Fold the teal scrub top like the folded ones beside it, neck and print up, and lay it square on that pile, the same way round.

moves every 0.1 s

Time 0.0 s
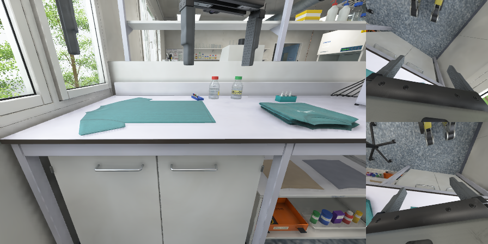C520 R516498317500600500407500463110e570477285 L447494301500600500407500463110e430474240 E478520

hold
R500498500 L500499500
R500494500e500494500 L500495500e500494500
R500489500e500488500 L500489500e500488500
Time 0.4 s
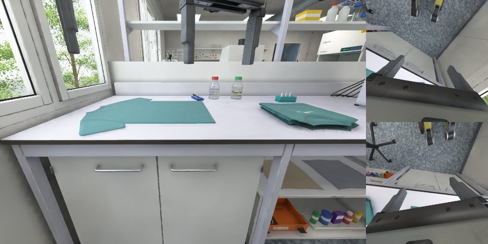C520 R516497317500600500407500463110e570478285 L447494301500600500407500463110e430475240 E478520

R500484500e501483500 L500483500e499482500
R500480500e500480500 L500479500e500480501
R500475500e498478500 L500475500e503479502
R500474500e497478499 L500474500e508477500
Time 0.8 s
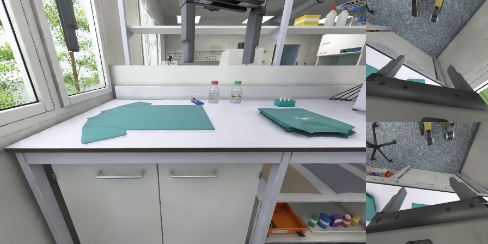C520 R516496317500600500407500463110e570478285 L447493301500600500407500463110e431475240 E478520

R500477500e498478500 L500477500e505478499
R500479500e500479500 L500479500e502479499
R500479500e500479500 L500479500e501479500
R500479500e500479499 L500478500e501478499
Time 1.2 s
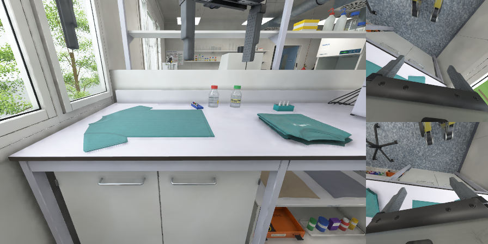C520 R516496317500600500407500463110e569478284 L447493301500600500407500463110e432475240 E478520

R500480500e501480501 L500480500e497480500
R500480500e501480501 L500480500e498480500
R500479500e500479500 L500479500e501479500
R500479500e500478499 L500478500e502478499
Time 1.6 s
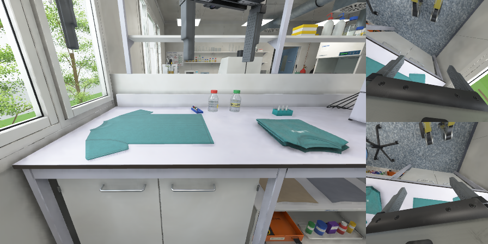C520 R516496317500600500407500463110e569478285 L447493301500600500407500463110e432475240 E478520

R500479500e500479500 L500479500e500479500
R500480500e500480500 L500480500e499480500
R500480500e501480501 L500481500e498480500
R500480500e501480501 L500480500e498480500
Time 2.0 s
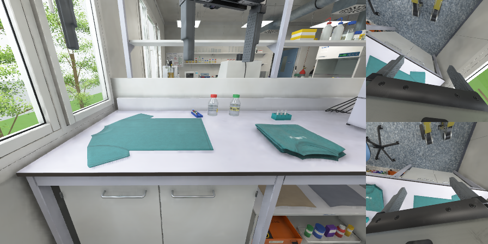C520 R516496317500600500407500463110e569478285 L447493301500600500407500463110e432475240 E478520

R500479500e500479500 L500479500e500479500
R500479500e500479499 L500479500e501479500
R500480500e500479500 L500480500e499480500
R500483500e502481501 L500483500e494481500
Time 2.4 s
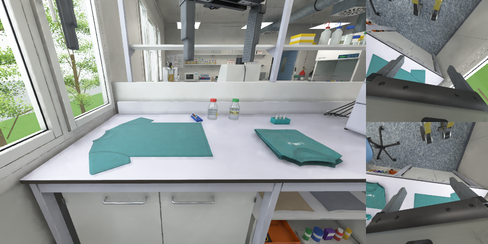C520 R516496317500600500407500463110e569477285 L447493301500600500407500463110e432474240 E478520

R500488500e504483501 L500488500e493483499
R500494500e503490500 L500494500e496490499
hold
hold
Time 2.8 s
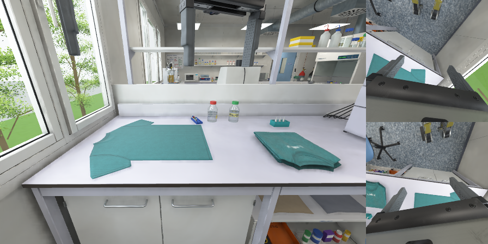C520 R516498317500600500407500463110e571477285 L447495301500600500407500463110e430474240 E478520

hold
hold
E497503
E480521
E453550
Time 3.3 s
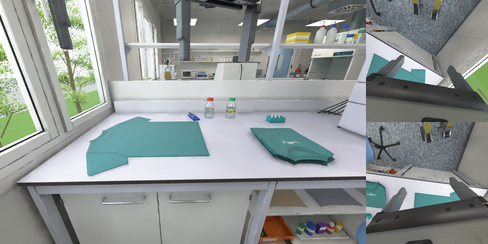C523 R512497318500600500409500459110e568476288 L444493299500600500409500459110e429473237 E476523

E427578
E416590
E426580
E452552
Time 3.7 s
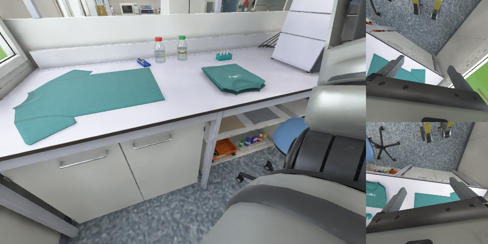C543 R482489320500600500426500432110e545468309 L424486280500600500426500432110e430465217 E457543

hold
hold
hold
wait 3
E503501
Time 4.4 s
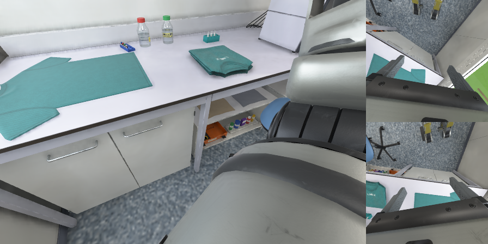C546 R478488320500600500430500429110e541467312 L421484277500600500430500428110e430464214 E454546

E520510
E550525
E585543
E613556
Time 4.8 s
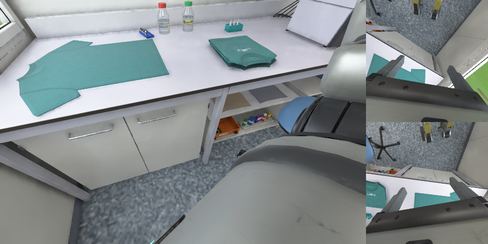C551 R493486323500600500419500441110e554466305 L430483290500600500419500441110e429463227 E464551

E626563
E621561
E600550
E565533
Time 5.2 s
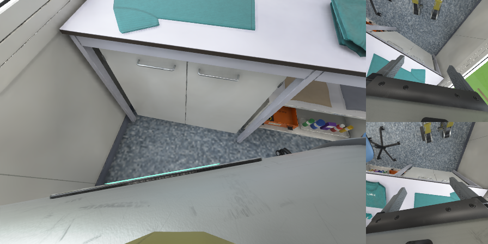C566 R539482319500600500401500489110e583461273 L468478321500600500401500489110e436458266 E493565

hold
hold
hold
hold
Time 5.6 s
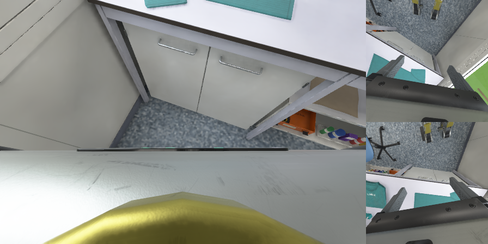C569 R548481314500600500400500500110e587460264 L478478325500600500400500500110e440457275 E500569

hold
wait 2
B506500500
B519500500
B535500500
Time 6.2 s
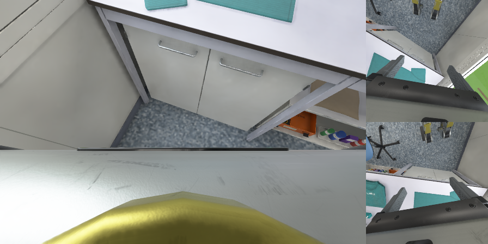C569 R548481314500600501400500500110e587461263 L478477325500600501400500500110e440457274 E500569

B548500500
B556500500
B558500500
B555500500
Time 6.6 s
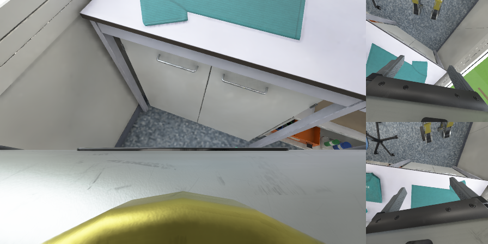C569 R548481314500600500400500500110e587460261 L478478325500600500400500500110e440457271 E500569

B547500500
B535500500
B519500500
B505500497
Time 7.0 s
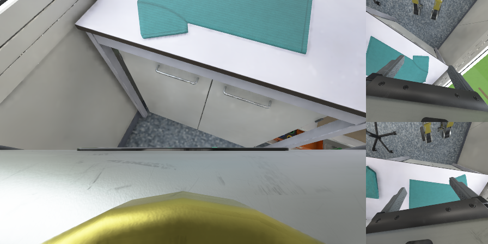C569 R548481315500600500400500500110e587460263 L478478325500600500400500500110e440457274 E500569

B499500486
B499500470
B500500453
R502501501 L502501502 B500500441
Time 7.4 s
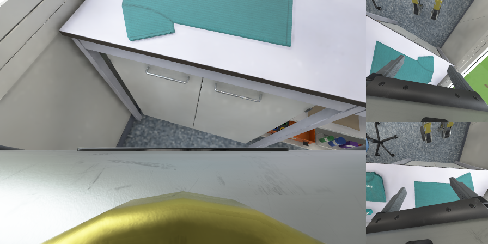C569 R548481314500600500400500500110e587460264 L478478325500600500400500500110e440457275 E500569

B500500434
B501500432
B501500435
B500500444
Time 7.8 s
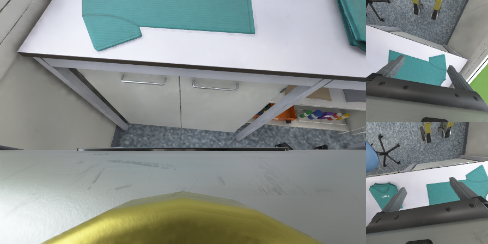C569 R549481314500600500400500500110e586460266 L478478325500600500400500500110e439457273 E500569

B500500456
B500500471
R499500501 B500500487
R498500502 L498500501
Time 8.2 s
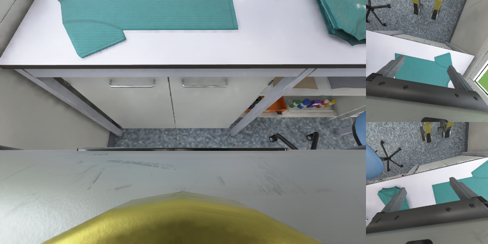C569 R549481314500600500400500500110e587461264 L478478325500600500400500500110e440457275 E500569

hold
hold
hold
hold
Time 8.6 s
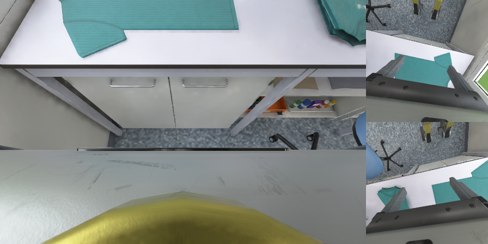C569 R548481315500600500400500500110e587460264 L478478325500600500400500500110e440457275 E500569

E502491
E507467
E513436
E518412
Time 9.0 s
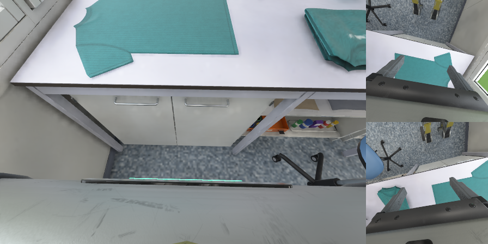C560 R551483310500600500400500504110e588463258 L481480323500600500400500504110e441460274 E502560

E520407
E516423
hold
hold
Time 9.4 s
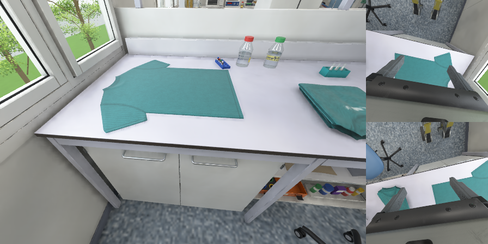C543 R555489302500600500400500510110e589468249 L487486320500600500400500510110e444465273 E505543

hold
hold
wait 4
R499501501500500501500
R496502503500500502500
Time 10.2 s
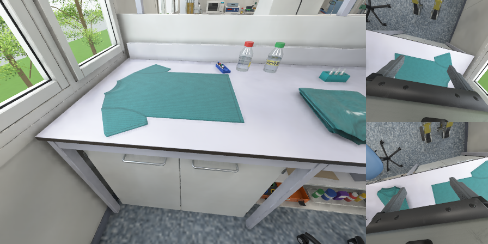C542 R555490302499600500401499510110e589469248 L487486319500600500401500510110e444466273 E506541

R493504505500499503500
R489505507500499505500
R485507508500500507500e504506510
R482508509500500508500e505508512
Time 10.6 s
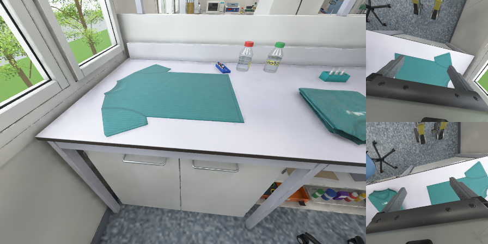C542 R550492305491600500401491509110e590470251 L487486319500600500401500510110e444466273 E506541

R480509511500499510500e505509513
R476510512500499512500e505511514
R473509512499500514500e506513516
R470508511498501517500e507514518
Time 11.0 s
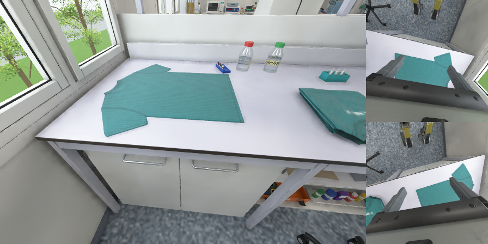C542 R541496310476597499403476509110e592475257 L487486319500600500401500510110e444466273 E506541

R468506511497502519500e508516518
R467505511496503520500e507519519
R466502510495504522500e508521520
R466498509493504524500e509524520
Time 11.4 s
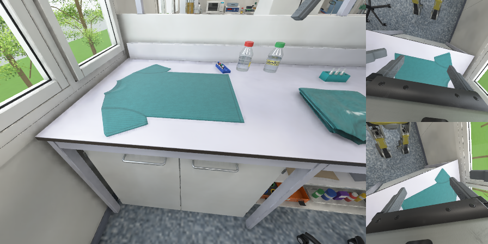C542 R525498315444583495418446516110e595483265 L487486319500600500401500510110e444466273 E506541

R467493509491506525500e508525520
R469488509487508527500e508528519
R469484507478511529500e508531518
R471480506467514530500e507533518
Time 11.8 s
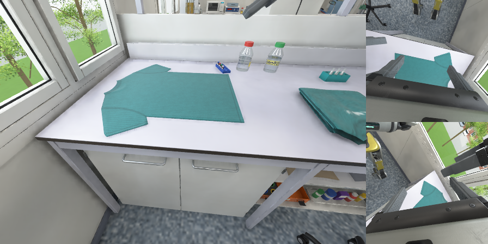C542 R511492318415551488449426544110e598494274 L487486319500600500401500510110e444466273 E506541

R476476507457514530500e507534517
R484473512450512530500e506535515
R493472518445510529500e506537512
R502473526441507529500e506538509
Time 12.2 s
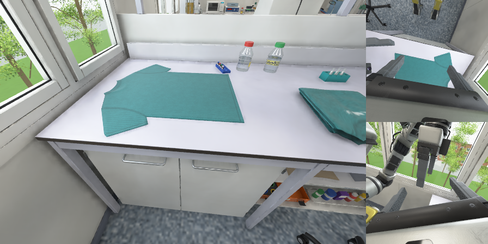C542 R506480324401498485487467594110e601509280 L487486319500600500401500510110e444466273 E506541

R512476534438504529500e506541507
R522483541435501529500e505543506
R530493548434497530500e506544501
R536505554433494532500e504544499
